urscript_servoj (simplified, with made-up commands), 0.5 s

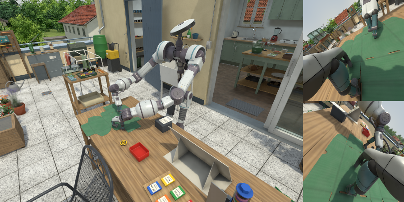R joints 31 40 -25 91 71 -70 -53, 650 -273 23, 9 -3 -100, 37 93 0, 50, tips 21 9 153, 21 106 154, 8 54 93. L joints 66 12 -69 49 93 -50 -56, 809 -73 4, 4 -11 -99, -27 96 -11, 29, tips 24 -23 134, 25 -91 135, 8 -55 93. Torso joints 566. Base. Camera 1408 970 934, -62 -62 -49, -70 72 -2
right: servoj([0.5452, 0.7005, -0.4361, 1.5948, 1.2345, -1.2217, -0.9194])
right: rq_move(148)
right: set_thumb([0.021, 0.009, 0.153])
right: set_index([0.021, 0.106, 0.154])
right: set_middle([0.008, 0.054, 0.093])
left: servoj([1.1528, 0.2175, -1.1990, 0.8633, 1.6312, -0.8697, -0.9861])
left: rq_move(192)
left: set_thumb([0.024, -0.023, 0.134])
left: set_index([0.025, -0.091, 0.135])
left: set_middle([0.008, -0.055, 0.093])
set_torso([0.566])
set_base([0.000, 0.000, 0.0000])

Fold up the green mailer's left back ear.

right: servoj([0.5456, 0.6915, -0.4424, 1.5716, 1.2346, -1.2145, -0.9409])
right: rq_move(179)
right: set_thumb([0.021, 0.015, 0.154])
right: set_index([0.022, 0.109, 0.154])
left: servoj([1.1861, 0.2236, -1.1995, 0.9304, 1.5973, -0.8791, -0.8876])
left: rq_move(200)
left: set_thumb([0.025, -0.027, 0.131])
set_torso([0.565])
